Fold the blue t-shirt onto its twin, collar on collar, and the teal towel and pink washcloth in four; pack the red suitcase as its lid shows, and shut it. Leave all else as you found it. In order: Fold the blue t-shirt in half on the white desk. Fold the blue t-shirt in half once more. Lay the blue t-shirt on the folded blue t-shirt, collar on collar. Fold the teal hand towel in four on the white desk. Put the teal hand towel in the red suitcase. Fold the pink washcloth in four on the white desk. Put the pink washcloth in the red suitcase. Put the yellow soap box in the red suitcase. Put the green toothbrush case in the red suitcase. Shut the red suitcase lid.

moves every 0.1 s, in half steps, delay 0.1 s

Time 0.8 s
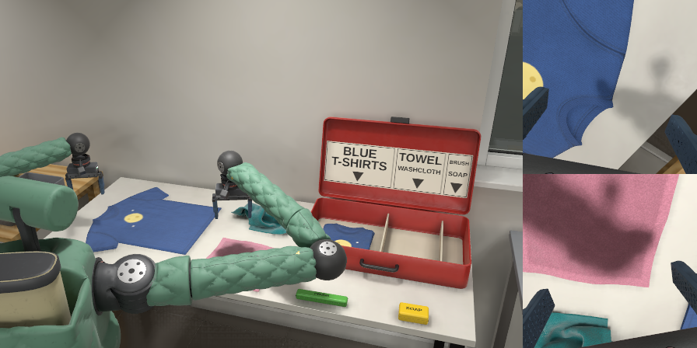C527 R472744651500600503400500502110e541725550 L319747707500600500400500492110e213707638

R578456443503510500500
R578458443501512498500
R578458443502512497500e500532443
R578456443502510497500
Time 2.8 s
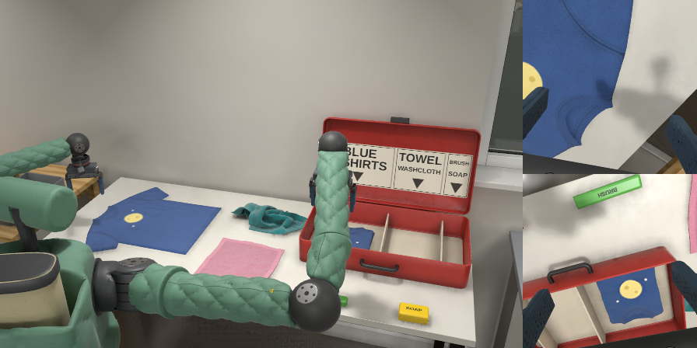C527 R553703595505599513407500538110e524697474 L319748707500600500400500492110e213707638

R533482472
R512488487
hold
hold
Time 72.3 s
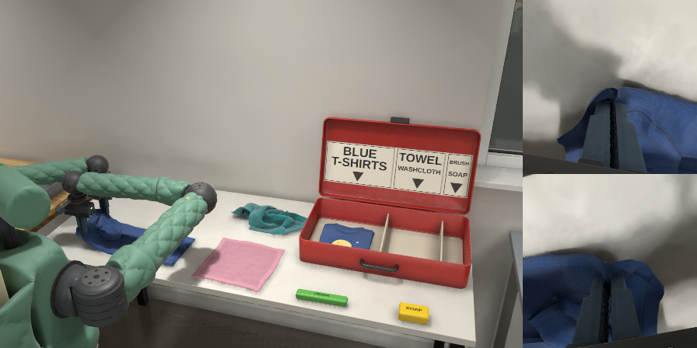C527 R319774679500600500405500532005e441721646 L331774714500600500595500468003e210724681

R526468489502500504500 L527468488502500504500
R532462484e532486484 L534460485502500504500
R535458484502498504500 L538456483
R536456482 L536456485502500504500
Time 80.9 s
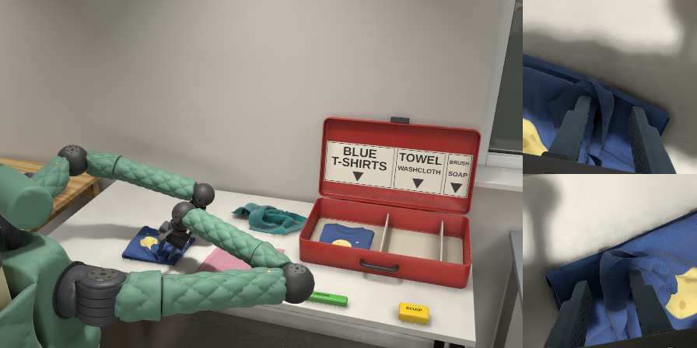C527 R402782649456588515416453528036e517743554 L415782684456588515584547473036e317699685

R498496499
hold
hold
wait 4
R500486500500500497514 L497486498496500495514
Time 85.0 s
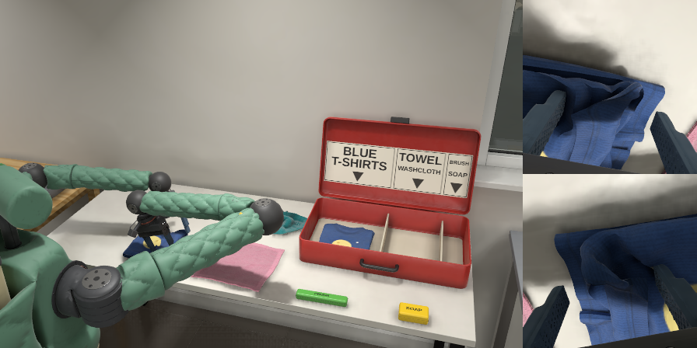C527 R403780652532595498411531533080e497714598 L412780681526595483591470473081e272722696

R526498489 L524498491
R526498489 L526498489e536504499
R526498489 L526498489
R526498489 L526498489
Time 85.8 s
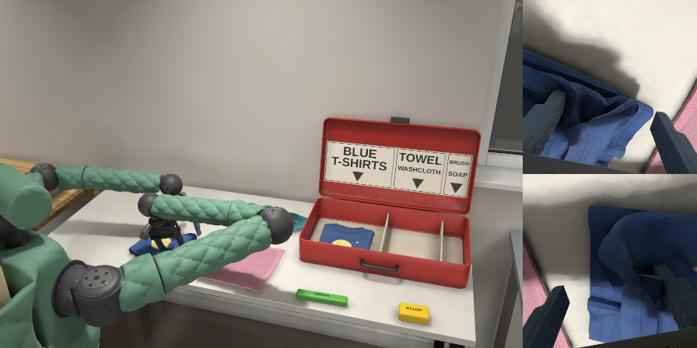C527 R414781648532595498411531532080e504715587 L424781677526595483591470473081e283722696

R522498491 L523498492
R518498493 L518498493
R509498494 L511498496e517504498
Re498498499
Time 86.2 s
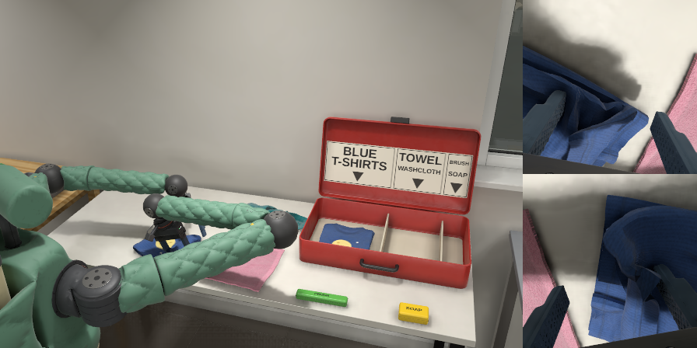C527 R418781647532595498411531533080e507716583 L428781676526595483591470473081e287722695

L498496499
hold
hold
hold
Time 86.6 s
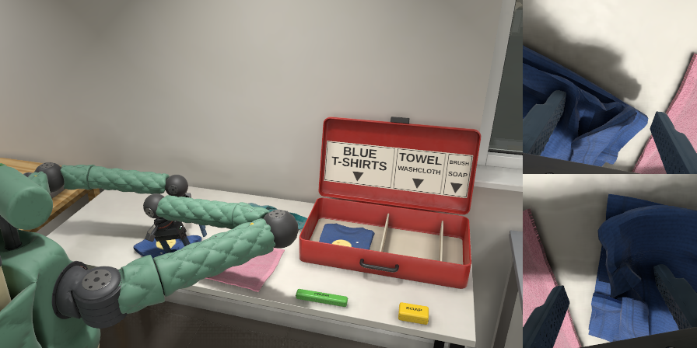C527 R418781647532595498411531533080e507714583 L428781676527595483591470473081e288721695

hold
R498496499
hold
hold
R498498499
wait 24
R496486499500502500486 L497488500502502501486
R494474498500504503500 L496474502503504502500
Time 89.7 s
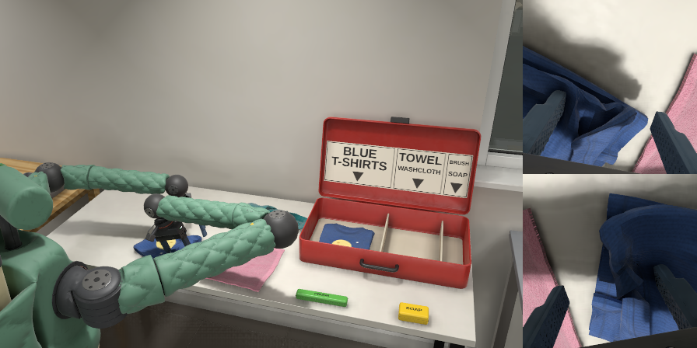C527 R418781647532595498411531533078e507714583 L428781676526595483591470472078e288721695

R488460499502504507500 L492460504505506504500
R483452500503506510490 L488452506505508506490
R471456506502508511500 L480458510507510508500
R459468514503512512500 L472468514508512509500
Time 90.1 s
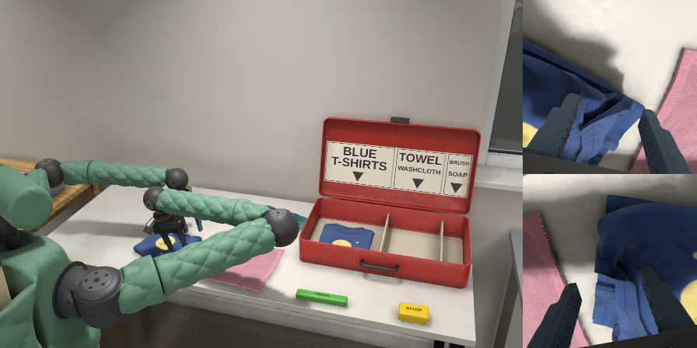C527 R415773647526597498411525537056e507712582 L426773677521597485591475466057e288716695

R448482519503514512500 L465482516510514510500
R446490519503514512500e481502536 L464490515510516510500e496484499
R446494519503514512500 L465494514508516509500e496486499
R446492519503514512500 L465490514508514509500
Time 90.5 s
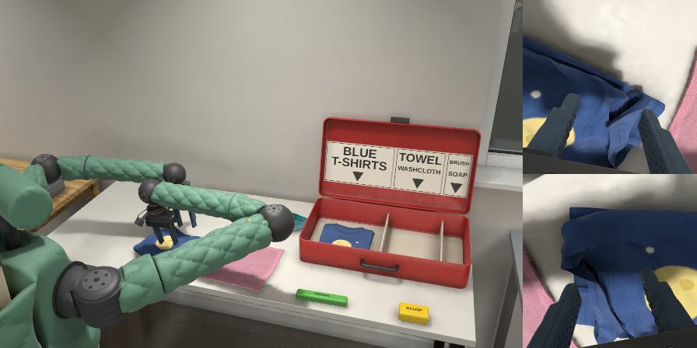C527 R405770652517599498413516547056e503711589 L419770681513599490588483455057e285710694

R446494519502512511500 L465494514508514509500
R444494521502512511500 L464494515508514509500
R446494522503514512500 L465494516508514509500
R447494520503514512500 L465494516508514509500
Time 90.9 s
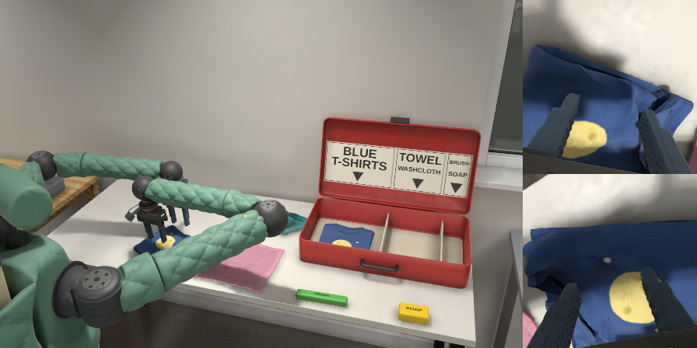C527 R394769656509600498417508555056e499712596 L412770684507600495584492446057e283708694

R444498521502514514500 L465496516508516509500
R447504520502514511500e478514533 L466502515508516509500e496492499
R457518518502514507500 L473516510505514506500
R466528515502510504500 L478530506503510502500
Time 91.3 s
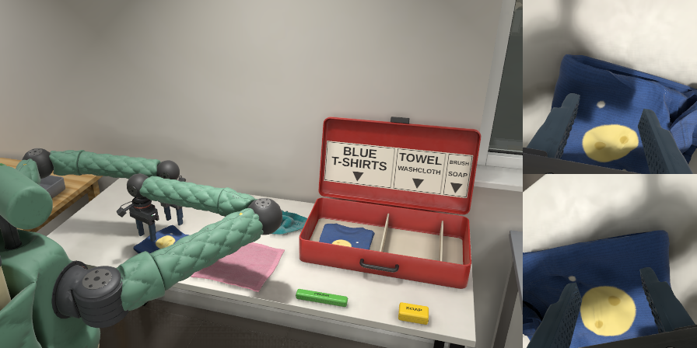C527 R384771661501600499423501563056e494714603 L406771687501600500578499437057e280705694

R477532510502506501500 L485534504500508500500
R486524505500504500500 L490526503
R494514501500504500500 L496512499500502500500
hold
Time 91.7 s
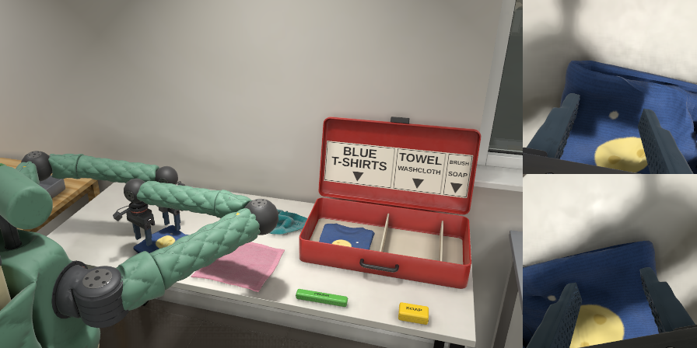C527 R381777662500600499425500566056e492717606 L404777688500600500575499434057e278709695

hold
R497496498
hold
hold
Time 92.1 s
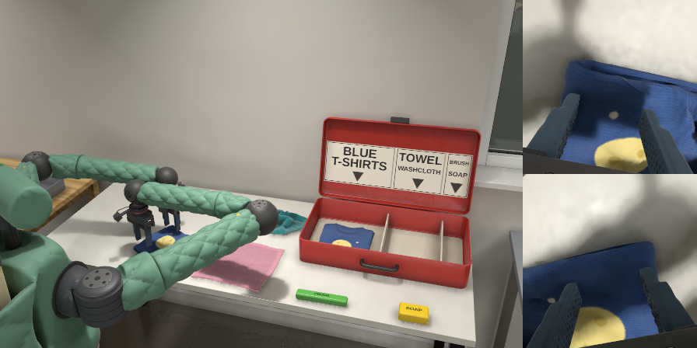C527 R381777662500600500425500566056e492717606 L404777688500600500575500434057e278709695

R497502500 L497502500
R497508500 L497508500
R497516500 L496516502
R497522500 L496522502
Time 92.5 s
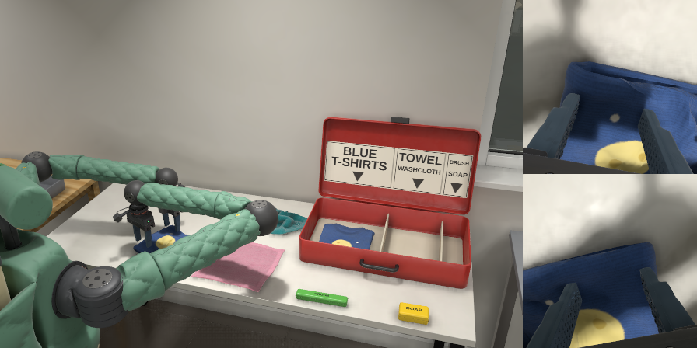C527 R381779662500600500425500566056e492719606 L404779689500600500575500434057e278710695

R494524501 L495524504
R494524501501498498500 L496524502e509516502
R496518499 L496518502e512512501
R497512500 L497510500e512514501
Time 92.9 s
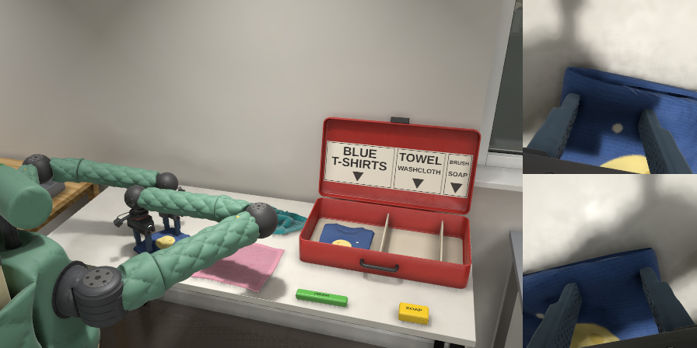C527 R380784663501600500425501566056e492721607 L403784689500600500575500434057e278712695

R498506499 L497506500500500500500
hold
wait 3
R497500500 L498500499
R497502500 L498502499
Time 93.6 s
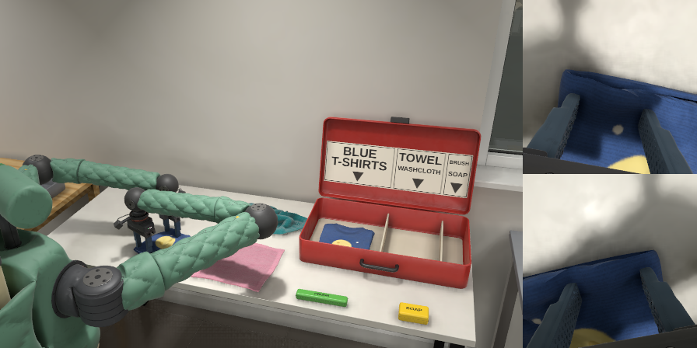C527 R380785663501600500425500566056e492722607 L403785690500600500575500434057e278713695

R498504499 L498502499
R498504499 L498502499
R497504498 L498502499
R497504498
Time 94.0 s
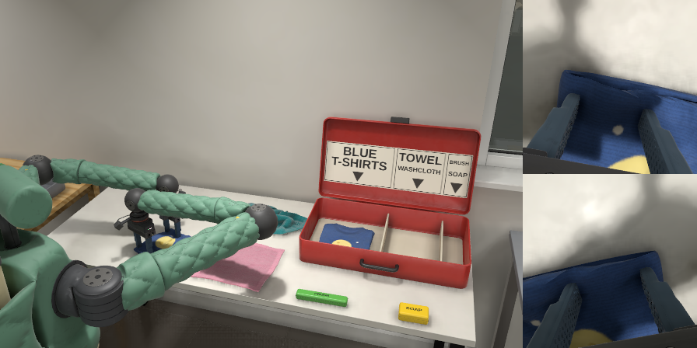C527 R380786663501600500425500566056e492722607 L403786690500600500575500434057e278713695

R498504499 L496502499
hold
L498502499
L498502499
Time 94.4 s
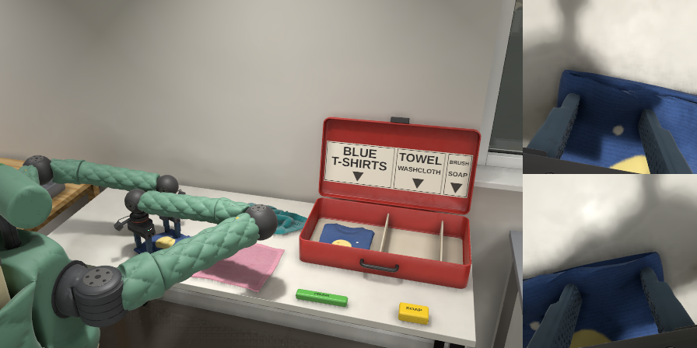C527 R380787663501600500425500566056e492723607 L403786690500600500575500434057e278714695

R498502499
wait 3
L498504499
R498504499
hold
R498504499500500500495 L498502499500500500495
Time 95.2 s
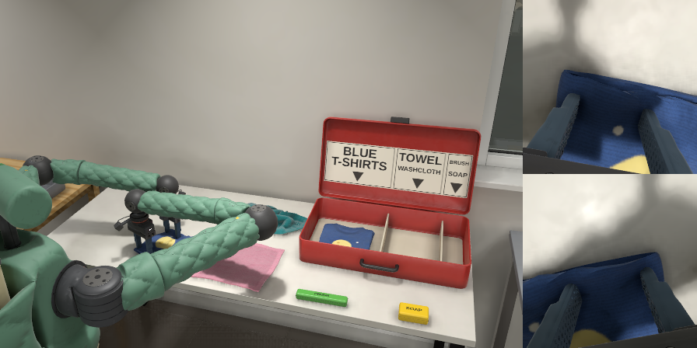C527 R380787663500600500425500566056e492723607 L403786690500600500575500434057e278714695

R500502497 L500504497
R501502496500500500494 L501504496500500500490
R502504494 L502504494
R502504494498500499495 L502502494500500500494
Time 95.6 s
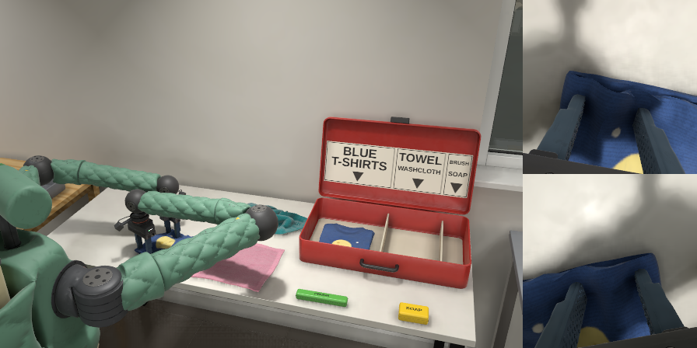C527 R381787663500600501425500566046e492723606 L404786689500600500575500434047e279714695

R503504492 L502504494
R505504494500500500494 L502504494500500500495
R505504494 L502504494
R503504492500500500495 L502504494500500500494
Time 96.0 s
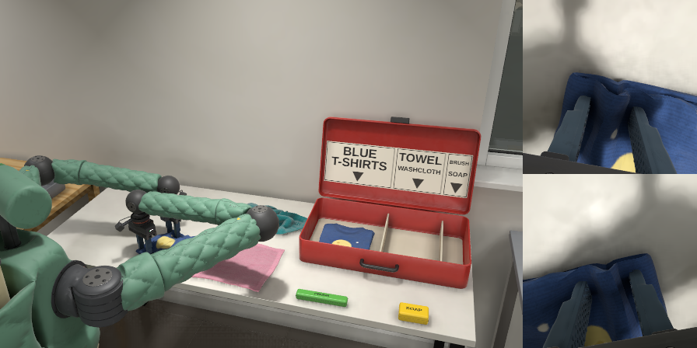C527 R382787662500600501425500566036e493723605 L405786688500600500575500434037e280714695

R502504494 L503504492
R502504494498500499494 L503504492500500500495
R502504494 L503504492
R503504492498500499494 L502504494500500500494
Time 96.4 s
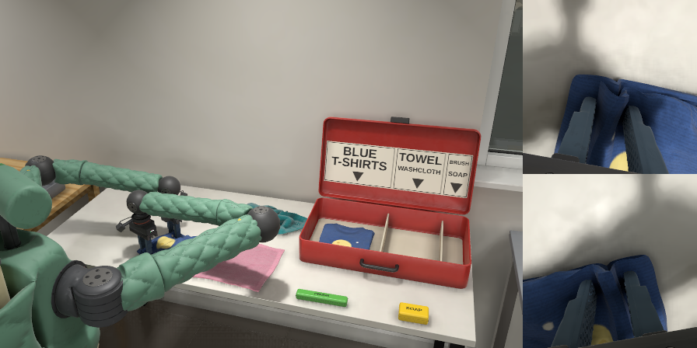C527 R382787661500600500425500566027e494723604 L406786688500600500575500434027e281714695

R503504492 L505502494
R503504492500500500490 L505504494498500499490
R507504490500500500490 L507504490498500499490
R508504489500500500493 L508504489500500500492
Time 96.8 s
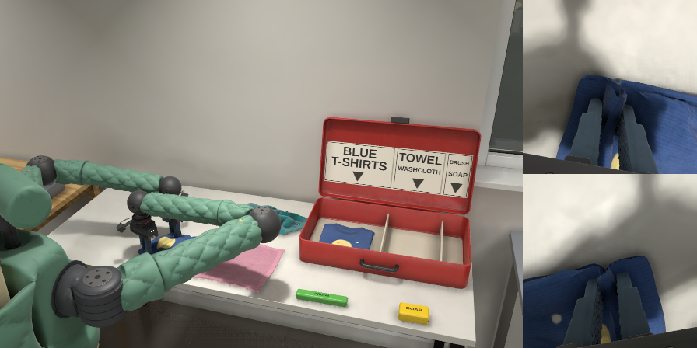C527 R384787660500600501425500566015e495723603 L407786687500600500575500434016e282714695

R506504492497500500493 L507504490500500500492
R502504494497500500495 L502504494498500499494
R500504497498500499495 L500504497498500499494
R497504498500500500495 L498504499498500499494
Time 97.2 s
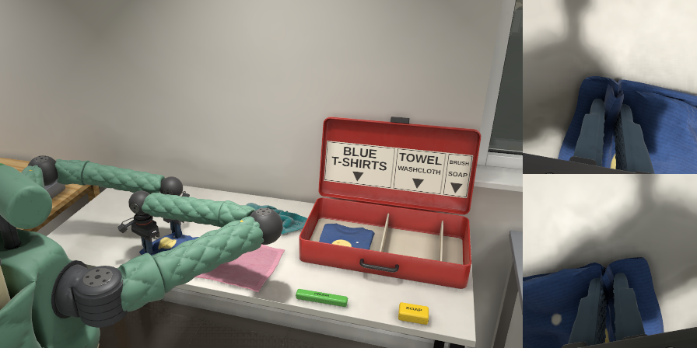C527 R385787659500600500425500566009e496723602 L408786686499600500575500434011e283714695

hold
hold
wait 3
R501492496 L502492494501500498500
R503476492498502499500 L505476494
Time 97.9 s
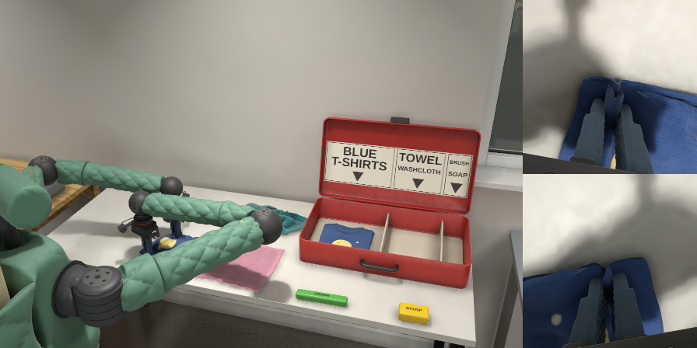C527 R385787659500600500425500566009e496723601 L408786686499600500575500434011e283714695

R506456489 L508456489
R505440486 L510440487
R508430486 L511432486
R509432484 L512432487e516476495
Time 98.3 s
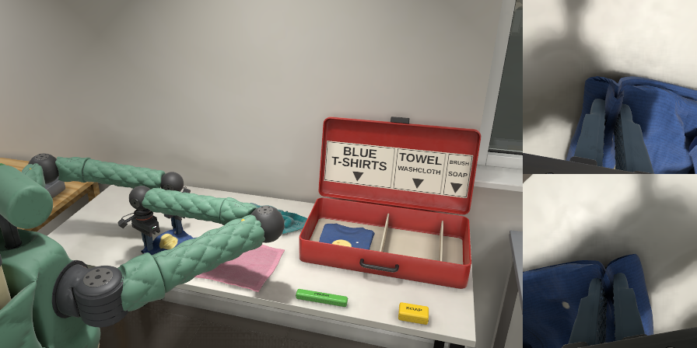C527 R386777657500600500425500566009e497718599 L410777684500600500575500434011e285709694

R512434487 L512434487e518470493
R512434487 L512434487e518472493
R511432486 L514434485e518474493
R512434484 L514432485500500497500
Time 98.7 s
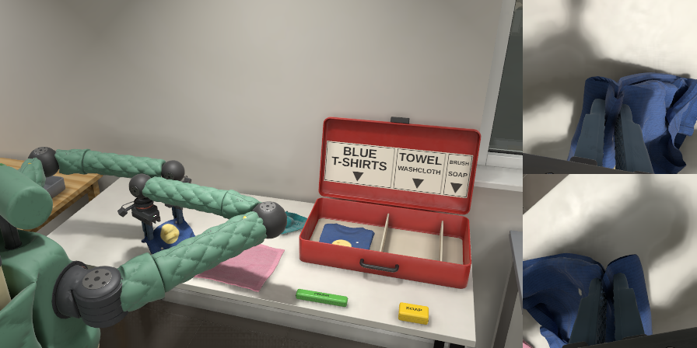C527 R389764654500600500425500566009e499712595 L413764681500600500575500434011e288701693

R514436485e507470480 L512434487
R515434486 L512434487
R514432488 L513432490
R514436488 L508436493e522476491
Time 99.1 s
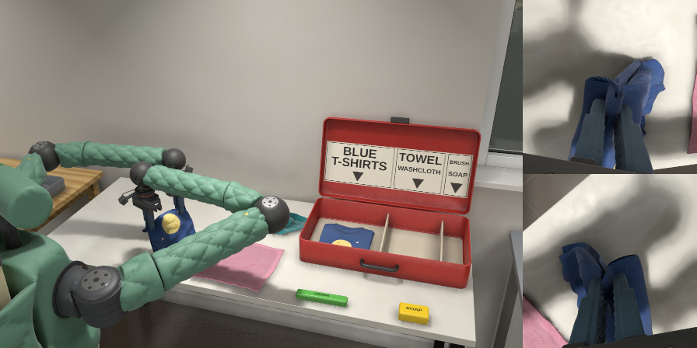C527 R393751652500600500425500566009e501705590 L416751679501600500575499434011e290695691

R515434494500492500500 L503434502500492500500e514472491
R514434498500482500500 L498432509500482500500e507470490
R514436505498474499500 L492436517500476500500
R514436511498470499500 L486436525500472500500
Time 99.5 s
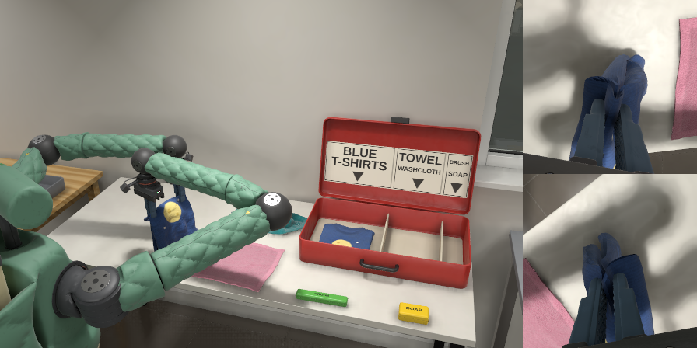C527 R396738651500600500420500560009e502700587 L417738679501600500580500440011e290688689

R513440512500470500500 L483440530500470500500
R515442514500470500500 L482442531500470500500
R515446516500470500500 L482444531500470500500e495478494
R516448519501470498500 L480448533502468501500e493476492
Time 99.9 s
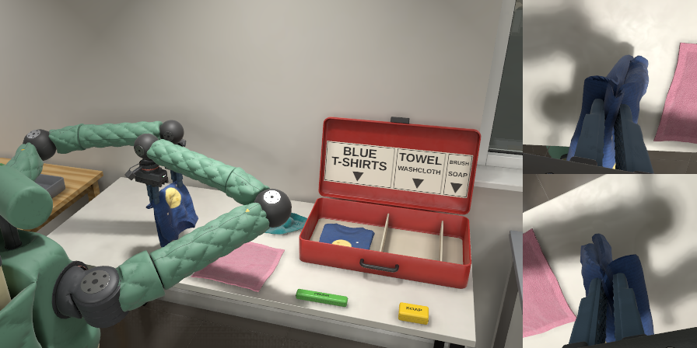C527 R400726654500600499409501542009e501697587 L414726686501600500591499458011e287682688

R514456521501470498500e495492506 L479454532503468500500e492480494
R512466521501470498500e494482501 L480466530503470500500e492490497
R512472527501468498500e494472495 L478470533501468498500e490492497
R512474527503470500500e494482501 L477474530501470498500e491494498
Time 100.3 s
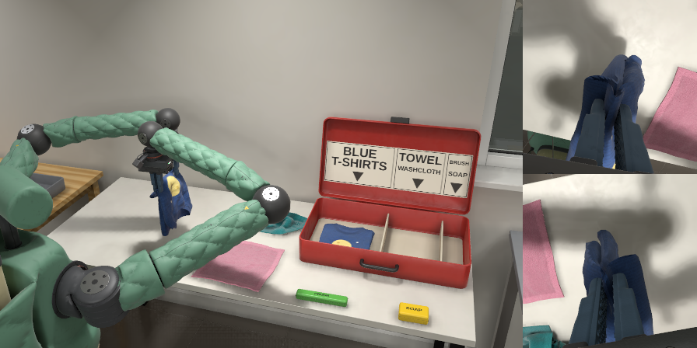C527 R403718659501600500402501521008e500692586 L410718693500600501598500479011e284677686

R513474530503470500500e496498509 L477476530501470498500e491496498
R512478527504472498500 L478478529503472500500
R507486518501482498500 L486486519503480500500
hold
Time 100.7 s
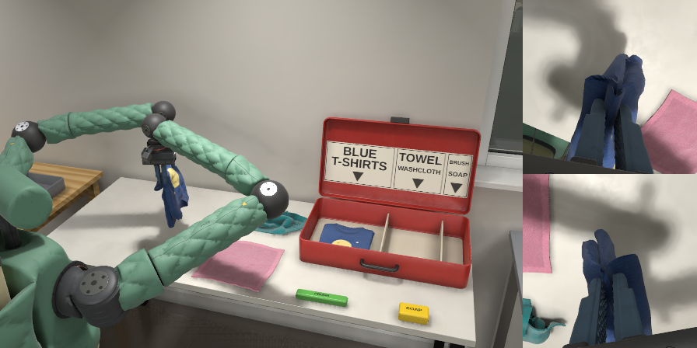C527 R406714664501600502400501501008e499691587 L406714699501600502600499499011e281675685

R497496500500498500500 L497496498
hold
hold
R502490511501488498500e496490502 L489490512500488500500
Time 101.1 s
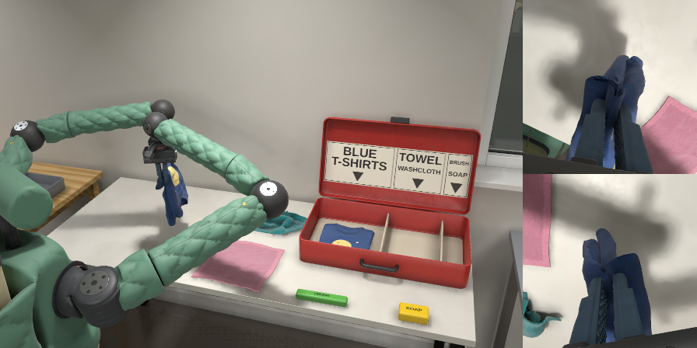C527 R406714665501600502400501500008e499691587 L406713699501600503600499501011e280674685

R509482524501476498500e493476500 L479482524501476498500
R513478532502468497500e491482506 L474478531501468498500
R510482533504468498500e491502516 L476482529502470497500
R511486536504470498500e492512521 L477484528502470497500
